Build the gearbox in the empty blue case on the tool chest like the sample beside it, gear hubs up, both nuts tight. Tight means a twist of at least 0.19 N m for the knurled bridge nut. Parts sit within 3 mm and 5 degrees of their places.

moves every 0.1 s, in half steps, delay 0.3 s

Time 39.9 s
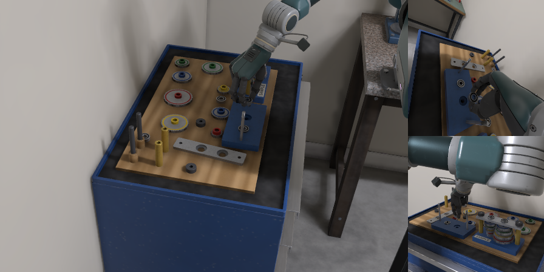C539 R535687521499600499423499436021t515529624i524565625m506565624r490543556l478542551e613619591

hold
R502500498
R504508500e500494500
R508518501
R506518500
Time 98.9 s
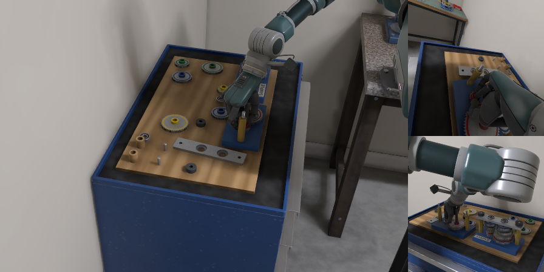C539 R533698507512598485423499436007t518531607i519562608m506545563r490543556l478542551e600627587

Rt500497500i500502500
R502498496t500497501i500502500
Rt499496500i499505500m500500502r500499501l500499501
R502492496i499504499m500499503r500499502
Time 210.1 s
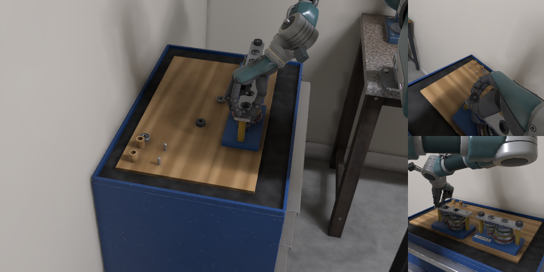C539 R532677496494597475401491490018t515531624i524562624m506565624r490541563l479539557e589610585

R502500496500560500500t503531487i497486496m500486494r500500497l500501498
R502500496500578502500t505534484i497484494m499483492l500501498
R502500498502582502500t506530487i497487495m499484493r499501498l500501498e414538440
R502500500502580500500t509533485i497486494m499481491
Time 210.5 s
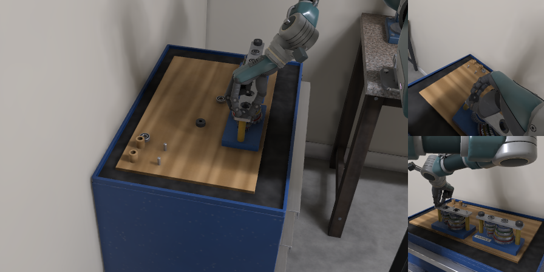C539 R531677496494597475401492493018t515531624i524562625m506564625r490541560l479540554e587611584

R502500500502574500500t512536482i496486494m499479490r499501499l500501499
R500502500502550500500t513538480m499478488r500501499
R502502500t515538480
Rm499477488r500501499
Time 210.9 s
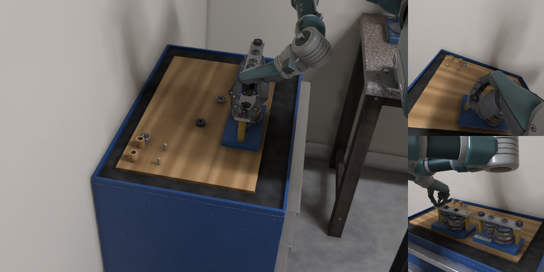C539 R531677496480596482414492550014t509532623i524557623m507566625r490541557l479541552e571619573

Rt517538481m495476488r500501499
Rt514529488i498491497m494480491
R502502504502490498500t505511497i499497499m498493498e509486513
R502502504500478498500t500499500i500501500m504500500r500499500
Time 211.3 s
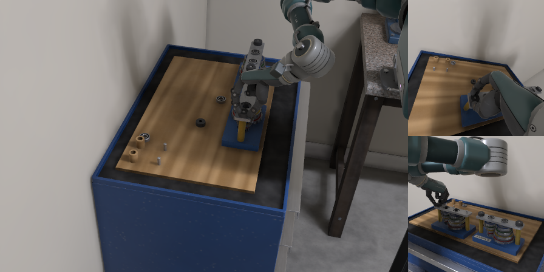C539 R531677495476596487427491568014t507533623i524557623m512566625r490542556l478542551e565623566

R502502504500472498500i500502500m503502500
R502502502500464498500t499500499i500503500m502503500
R500502500502448498500t499500499i500504500m502503500
R500502500502434498500t501495500i500508501m501505500r500500502l500499501e572462559
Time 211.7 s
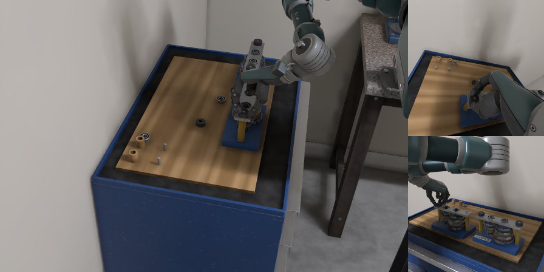C539 R531677496477596486422491562016t508531623i524557623m509566625r490543556l478542551e567621568

R500502500500428498500t505494501i500511502m498503500r500500504
R500502498500430500500t507495501i500513502m496500500r500499503l501498505
R500500496500444500500t506498501i500509502m496498500r500499506l501499504
R502498494500460500500i500502501m497498500r500500504l501498504e533476518
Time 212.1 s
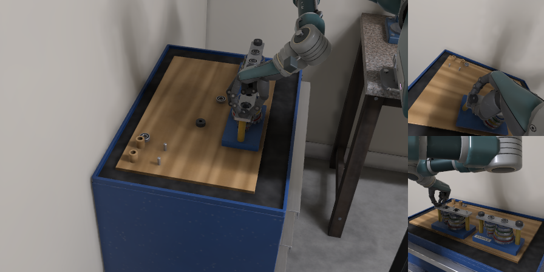C539 R531677496483597481408491538021t507528623i524559623m512569625r490542556l478542551e577616578

R502498496500478500500i500498500r500500504l501499503
Rt501501500
Ri500498500r500500502l500500502
Rr500500502
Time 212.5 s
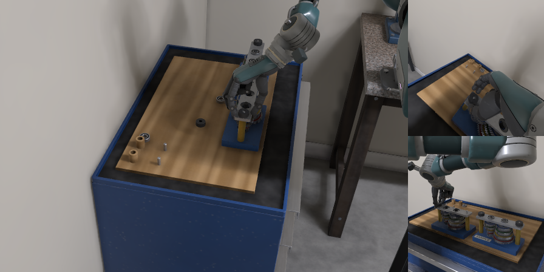C539 R531677496493597476401491494033t514523624i524573626m508570625r490541562l479539556e588610584

Rl500500501
Rl500500501
R502500496t500502500i500497500m500497500
Rt500507500i500491500m500492500
Rt500511500i500488500m500488500
Rt500510500i500494500m500493500
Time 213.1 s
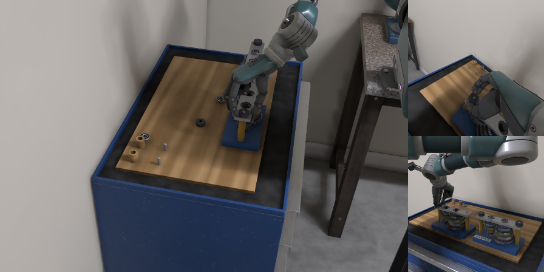C539 R531677496494597475401491490030t515524624i524569626m507570625r490541566l479539559e589610585

Rt501506498i499496498m499496498
Rt502522491i498490495m499490494r500500498l500501498
Rt505536482i497482492m498482490r500500497l501500497
Rt505539480i496479491m499480489l501501497
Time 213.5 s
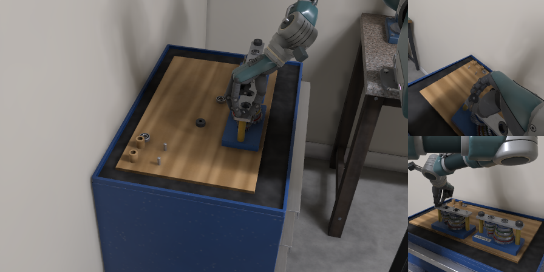C539 R531677496494597475401491490020t515528625i524562627m507564627r490541566l479539559e589610585

Rt505539481i496479492m499479490r500500497l501501497
R500500498r500500497
R500502498500506500500l500500498
R502502498500532500500r500500497l500500498
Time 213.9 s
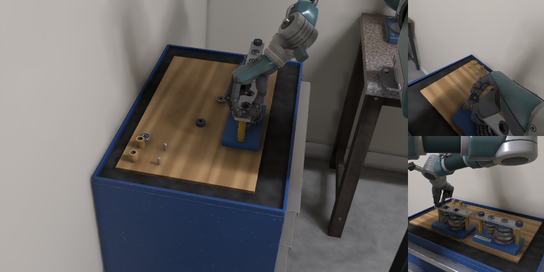C539 R531677496494597475401491490016t515532623i524561625m505564625r490541563l479539557e589610585

R502502498500560500500e452532471
R502502498500576500500i496484493m501478489r500501497l500501498
R502504500500582500500i497488495m501476488l500501498e416538440
R502504502500584498500
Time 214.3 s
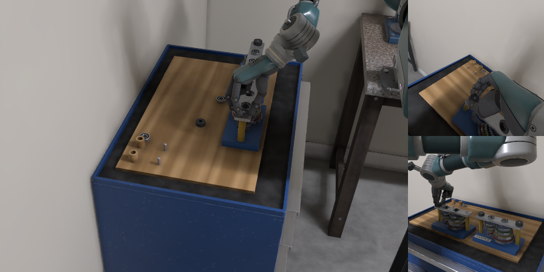C539 R531677496492596475400491498014t514532624i524558624m504564625r490541560l479540554e587611584

R502502504502578498500t514537481i498491495m497473485r499501498l500501499
R502502506502550498500
R499502508502522500500i497492496m506473485
R501500508t512534482i497494497r500501499
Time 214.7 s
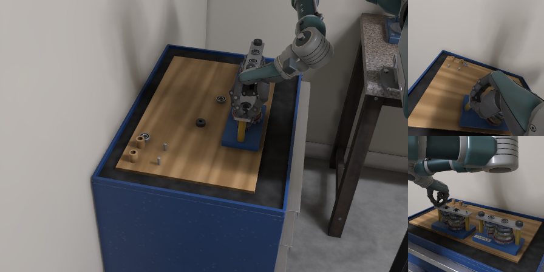C539 R531677495480596482414492550010t508534622i523553623m499565626r490542558l479541552e571619572

hold
R505502510502500498500t503524489i499497498m500477489
R507502509502490498500t495504499i500499500m501494498e509484513
R507502509502482498500t492494502i501500500m501503501r500499500
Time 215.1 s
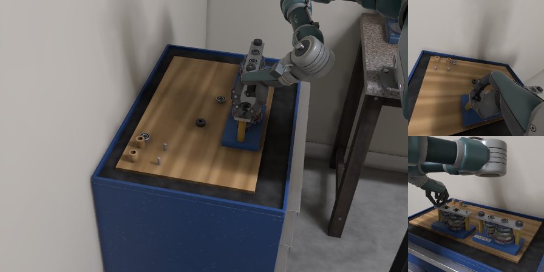C539 R531677494477596486427492567007t517537622i523551622m505568626r490542556l478542551e565624566

R507502509502486498500t491493501i501501500m501504500
Rt491492501i501502500m501505500
R506504504t491493501i500502500m501504500
R506504502502498500500t490488502i500508501m500505500r500500501l500499501
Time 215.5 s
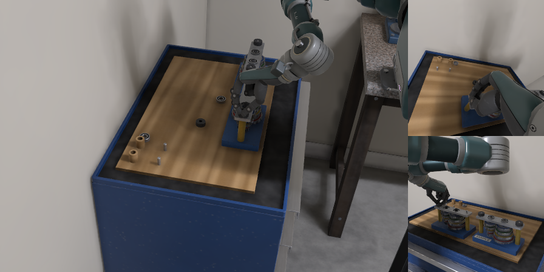C539 R530677495478596485422492562004t521540621i523552622m505566626r490543556l478542551e567621568

R506504502502486500500t489485502i500512502m500502499r500499502l500498504
R508506503502470498500t489483502i500512502m500499499r500499506l500499503
R502504504502450498500t492486502i500508502m500497499r500499504l501499506
R500500500502434500500t500497501i500505501m500497500l501499504e574462561
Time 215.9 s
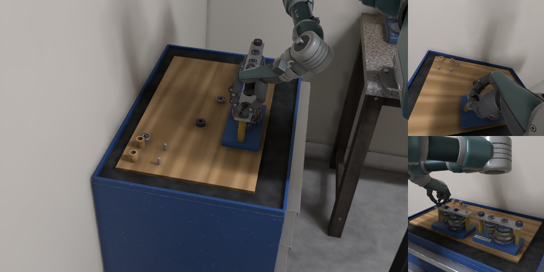C539 R530676496478596485421491560013t521536621i524555623m506572626r490542556l478541551e568621569

R500498498500428500500t504503501r500500502l501499504
R500498496500432500500t505506500r500500502l500500502
R500498498500446502500l500500502
R500498498498462502500r500500502
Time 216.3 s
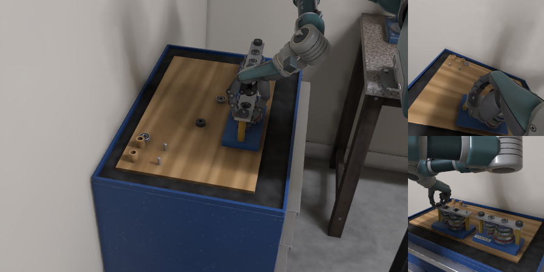C539 R531677497484597480406492532036t510518624i524568625m506571625r490541561l479539557e578616578

R500498498498480500500r500500502
Rr500500502
R502500496
hold
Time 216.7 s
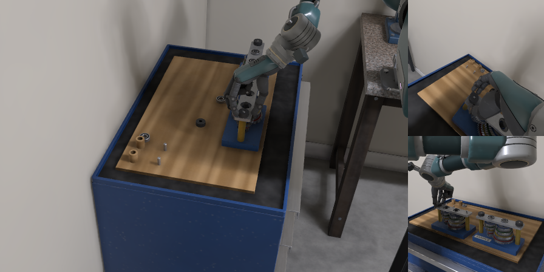C539 R531677497493597475401491493031t515524624i524569625m506570626r490541564l478539559e589611585

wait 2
Rt500502500i500498500m500497500
Rt500508500i500493500m500491500
Rt500512500i500489500m500488500
Rt500504500i500496500m500498499
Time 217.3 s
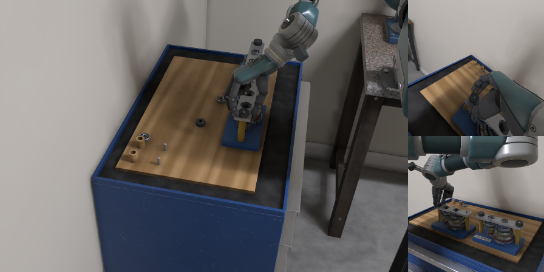C539 R531677496494596474401491490030t515524624i524569625m506570626r490541565l479539560e590611585

Rt501510497i499498499m500495497r500500499l500500499
Rt503526489i497492496m499488493r500500497l501500497
R502500496t505539480i497483493m499480490
Rt505537481i497483493r500500497
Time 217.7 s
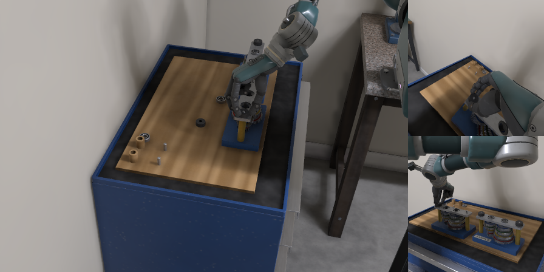C539 R531677496494596474401491490020t515529625i525563626m506565626r490541565l479539560e590611585

Rt505537481i497480492m500478489r500500497l501500497
R500500498502500500500t504537481m500477489
R500500498502504500500i497482493r500500497e498496500
R502502496500530500500t502532485i498487495m497480491r500500497l500500498e479512489
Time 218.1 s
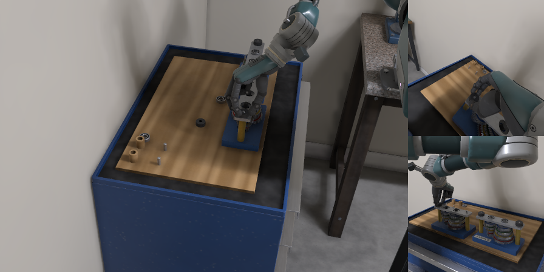C539 R532677496494596474401491490016t516533623i524563624m505565625r490541563l479539557e590611585

R502504496500560500500i498492497l500500498
R502502496500578498500t504535483i498490497m496478490r500501497l500500498e425536455
R500502498502582498500t508538480i497489496m499475488l500501498
R500502500502582498500m500474487e413540428
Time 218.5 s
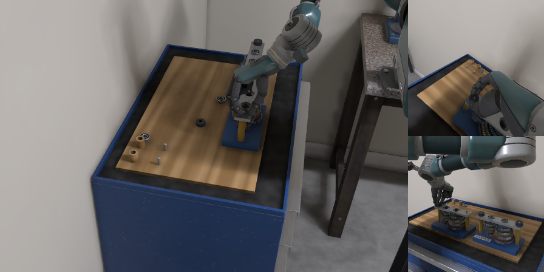C539 R532677496490596475401490504015t514532624i524558623m508566626r490540559l479539554e588611584

R500502502502576500500t514537481r499501499
R500502504502550500500i497490496m507477488r499502499l500501499
R502502506502522500500
hold
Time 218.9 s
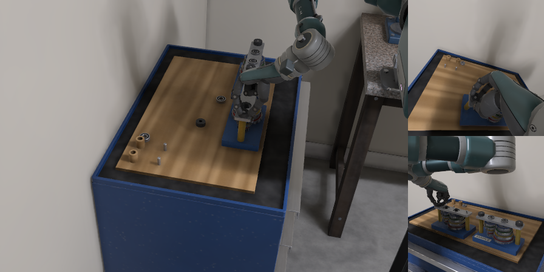C539 R532677495481596482414492550011t507535622i524557623m498564625r491541557l479540552e571620572

Rt518535482m506475487l500501500
Rt514527489i497492497m505479490
R499500508502494498500t505510498i499497499m502493498
R499500508502482498500t499500500i500501500m499500500l500499500e518480523
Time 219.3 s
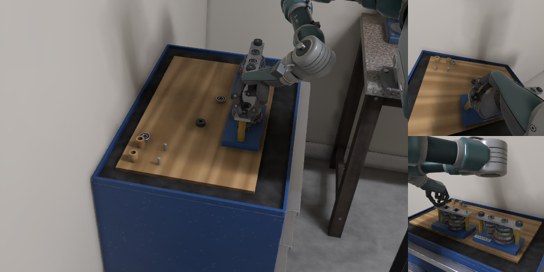C539 R531677495477596487426491567010t506535622i525556623m500565626r490543556l478541551e565624566

R500500506500472498500t500499500i500502500m499501500e528472532
R500500506500466498500t500500499i500503500m499502500
R500502504502450500500t500500499i500504500m499503500
R500502502502436500500t502495500i501508501m500506500r500499502l501500501
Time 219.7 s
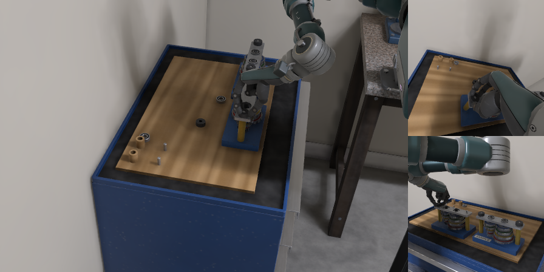C539 R531677495478596486422491562012t506533623i525555623m500565626r490543556l478542551e567622568

R502502502500428500500t506494501i500512502m503505500r500498504l501500503e584460560
R500502500500430500500t509493502i499514503m505502500r500497505l501499506
R500500498500444500500t506497501i498511502r500499506
R500498496500462500500i499503501m503498500
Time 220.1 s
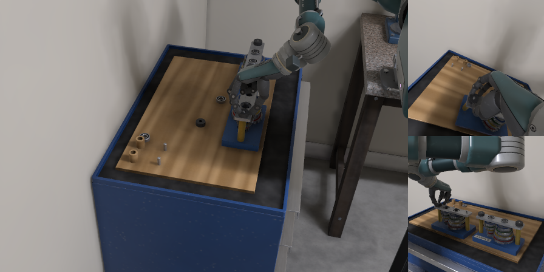C539 R531677496484597480406491532019t506529623i525559623m499568626r490543556l478541551e578617578

R502498496500480500500t501501500i500498500m503499499r500501504l500500502
R502498496r500500502l500500502
Ri500498500r500500502
hold
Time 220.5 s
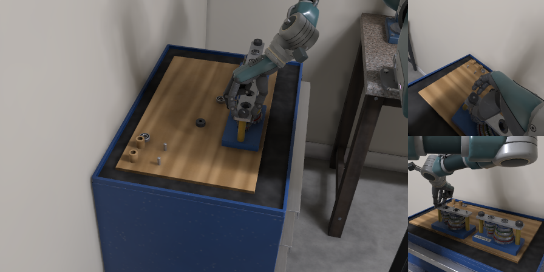C539 R531677497493597475401491493033t514524624i524573626m504570626r490541563l478540557e588611585

Rr500499501l501500501
hold
Rt500502500i500496500m500498500
R502500496t500507500i500491500m500492500
Rt500511500i500488500m500489500
Rt500510500i500494499m500490500
Rt501506498i499496498m500497498
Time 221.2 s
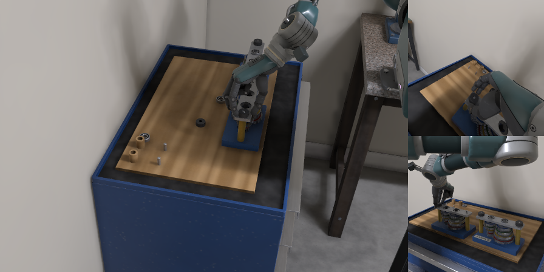C539 R531677496494597475401491490030t515524624i524569626m506569625r490540566l479540559e589610585

Rt503523491i497489495m499490494r500501498l500500498
Rt505536482i496482493m499483490r500500497
Rt505539480i496480492m499480490l501500497
Rt503531486i498483494m500484492r500500497
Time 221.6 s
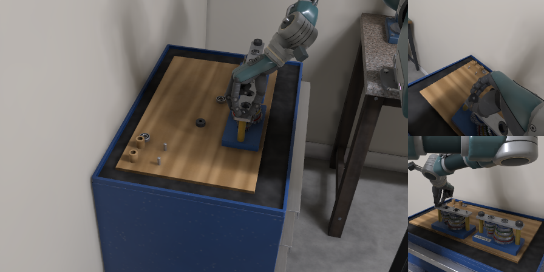C539 R531677496494597475401491490019t515529625i525562626m506564627r490540566l479540559e589610585

Rt502525490i498486495m500486494r500500497l501501498
R502502498500506500500l500500498
R502502498500532500500t502526489i497487495r500500497l500500498
R504502496500560500500t503528488i498486495m500485493l500500498e450530470
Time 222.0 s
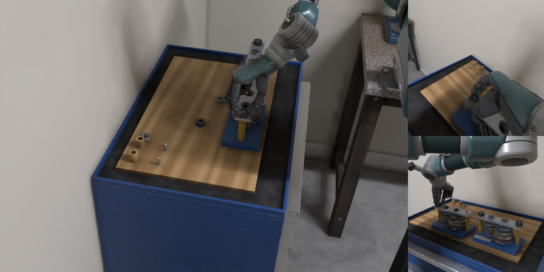C539 R531677496494597475401491490016t515532624i523562625m505564625r490540563l479540557e589610585

R502502496500576500500t504532486i498484494m499482492r500501497l500501498
R502502498500580500500t507535483i497483493m499479490l500501498e416540438
R502502500502582500500t511536482i496484493m498477488r500501498l500501498
R500502498502576498500t513538481i496485495m499474487r500501498e421542424
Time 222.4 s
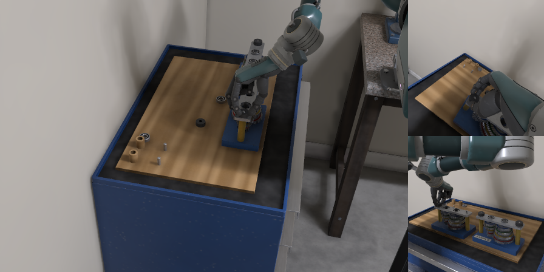C539 R531677496490596475401491504017t513531624i524561625m506565625r490540560l479540554e584614582

R502502502502550498500t517538481
R504502504502522500500
Rt520538480i497490495m499472485r499502499l500501499
hold
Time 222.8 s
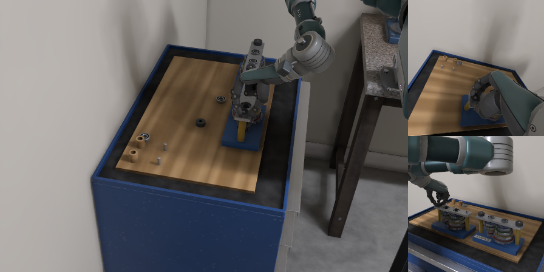C539 R531677495478596485421492561011t505534622i524554623m503566626r490541557l478541552e567622569

R502502506502500498500t516529488i497492496m499477489r500501500
R502502506502490498500t506510498i499497499m501492497r500499500l500499500
R502500506502480498500t500499500i500501500m502500500l500499501
R502500506502482498500t499499500m499501500r500499500
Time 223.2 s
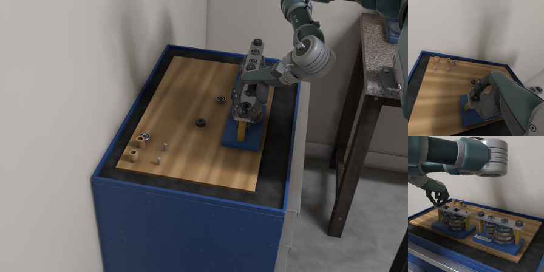C539 R531677495476596487427491567010t505535622i524553624m505567626r490543556l478542551e565624566

Rt499499499i500502500m500502500
Rt499499499i500502500m500503500
Rt502495500i501508501m500505500r500500502l501500501
Rt507491501i500517501m500506499r500500504
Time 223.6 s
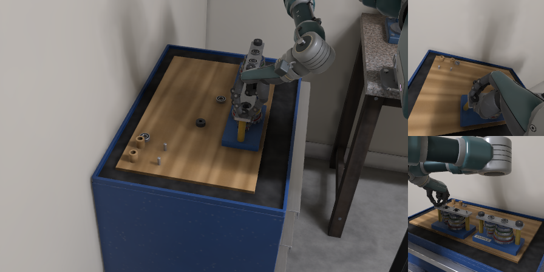C539 R531677496478596485420491559015t505531623i525554624m507568627r490542556l478541551e568622570

R502490500t509492502i500520501m500503499r500501505l501498505
R500468498i497518501m499499499r500499506l500499504e498476502
R492450501502490498500t504499501i498504500r500500504l500499502
R477448512504474494500t502500501i499497501l500500502
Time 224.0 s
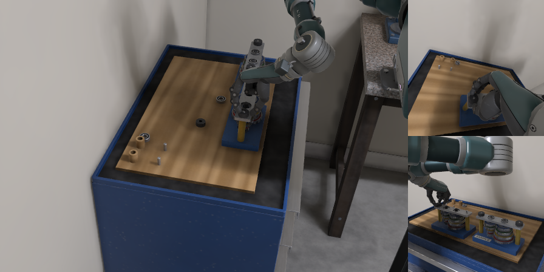C539 R531677496479597485419491559025t506527622i526560624m507573626r490541558l478541552e569621570

R464468526507458492500t502501501m500499500r500500502
R457500535509446493500m500499500
R455534537511442493500l500500502
R451552537513440493500r500499501e550492532
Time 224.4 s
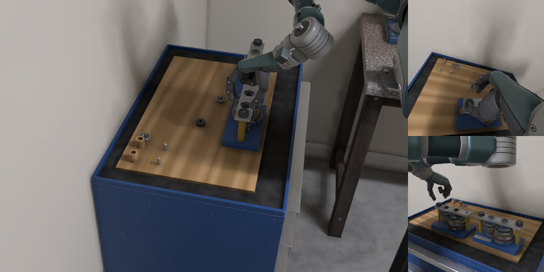C539 R530670497481597485417492555037t513522624i524575625m506572626r490541563l478540556e571615573

R451562535512440495500r500499501e533494518
R451566535512440495500l501500501
R455572535512440497500
R457574535514440499500
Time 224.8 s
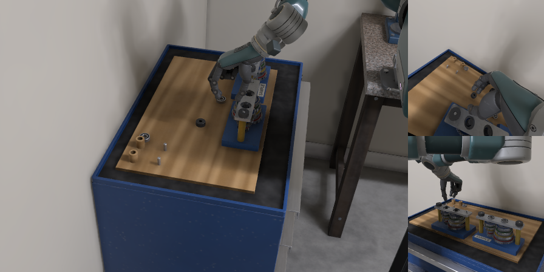C539 R520673506493599487401495514033t515523625i524571626m506571625r490541565l478540558e583611582

R462568531512448501500
R470552524510460501500
R481532513506474500500l500499500
R494512504e488490493
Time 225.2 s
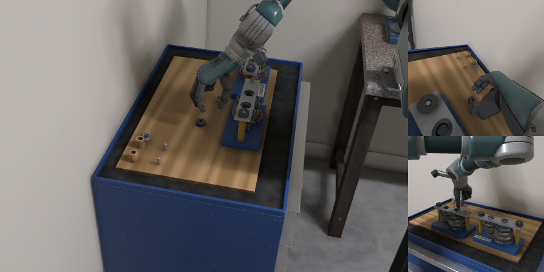C539 R510688513500600495404498471033t515523625i524571626m506571625r490540566l479540559e584610582

Re496494498
hold
hold
R500514496
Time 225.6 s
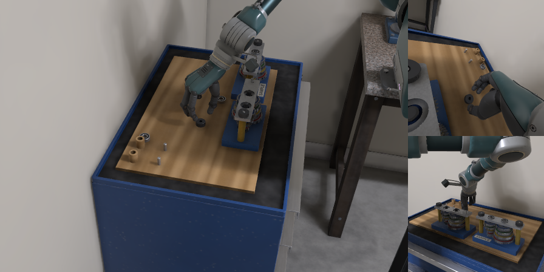C539 R505695517500600499412500452033t515523625i524571626m506571625r490540566l479539559e580609580

R498526496
R500530494
R500524494t500504500i500496500m500497500
R502516496500500502500t500507500i500494500m500495500
